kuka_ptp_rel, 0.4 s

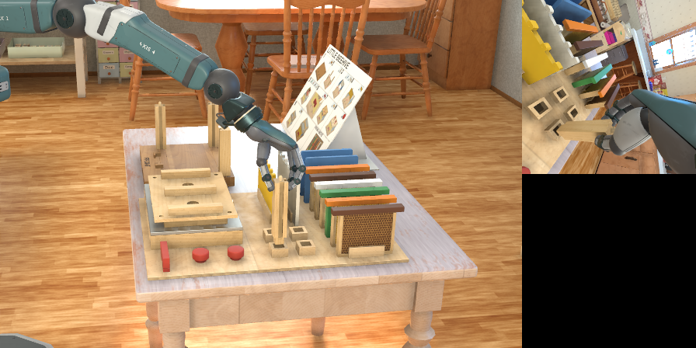R joints 84 76 40 20 -39, 138 -807 170, -35 -26 -90, 59 -81 0, 23, tips 15 28 124, 23 65 126, 6 66 125. Torso joints 716. Base. Camera -1275 -1427 804, 84 40 -37, 43 -90 2

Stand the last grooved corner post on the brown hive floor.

PTP_REL {A1 -0.07, A2 -8.23, A3 2.35, A4 5.88, A5 0.05}
GRIP(7.9)
